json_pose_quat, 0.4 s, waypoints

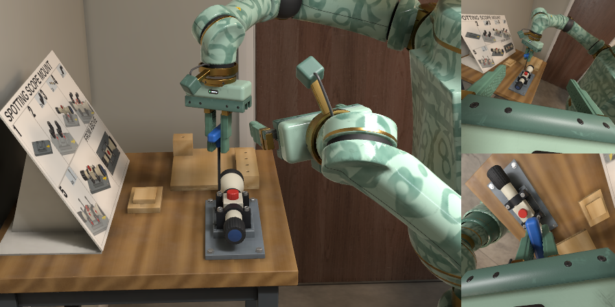R 503 -69 159, 2 3 -100, 93 -38 1, 15. L 396 285 327, 19 -96 -18, -97 -21 10, 110. Base. Camera 510 1241 666, -2 -93 -37, -100 3 -1
{"right": {"position": [0.503, -0.069, 0.159], "rotation": [0.007, -0.829, -0.559, -0.017], "gripper": 0.015}, "left": {"position": [0.396, 0.285, 0.327], "rotation": [0.431, 0.619, -0.455, 0.474], "gripper": 0.110}, "base": [0.000, 0.000, 0.000]}

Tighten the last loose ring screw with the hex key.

{"right": {"position": [0.501, -0.069, 0.159], "rotation": [0.015, -0.476, -0.879, -0.008], "gripper": 0.000}}
